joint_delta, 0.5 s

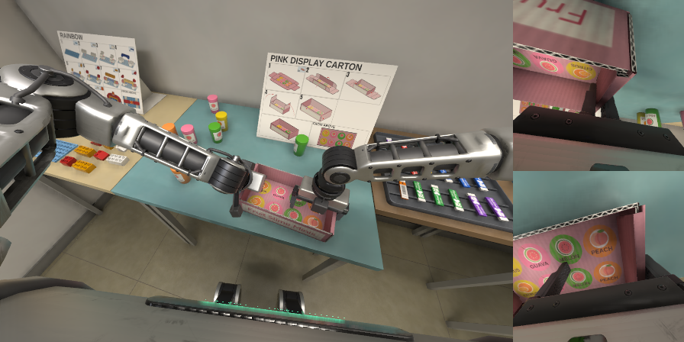R joints 85 38 -115 116 73 -68 100, 345 -134 15, 0 -1 -100, -30 -95 1, 110. L joints 86 27 -121 117 29 -63 -81, 428 53 38, 57 -16 -81, 28 96 0, 10. Torso joints 417. Base. Head 6 52. Camera 111 8 483, 61 6 -79, 10 -99 0

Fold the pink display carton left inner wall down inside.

R495484495482511489494501 L470490489465479518507498 T498 B500500500
